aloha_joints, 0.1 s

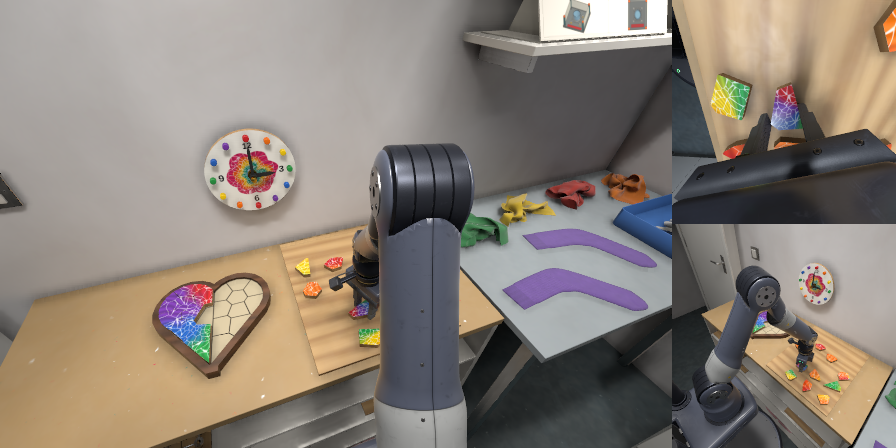R joints 16 39 99 0 42 -126, 451 -109 37, -1 0 -100, 94 35 -1, 41. Torso joints 472. Base. Camera 22 124 710, 73 -26 -63, -34 -94 0
[0.272, 0.674, 1.735, 0.000, 0.738, -2.204, 0.37, 0.472, 0.000, 0.000, 0.000]

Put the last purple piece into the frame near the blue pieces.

[0.271, 0.645, 1.732, 0.000, 0.771, -2.203, 0.28, 0.472, 0.000, 0.000, 0.000]
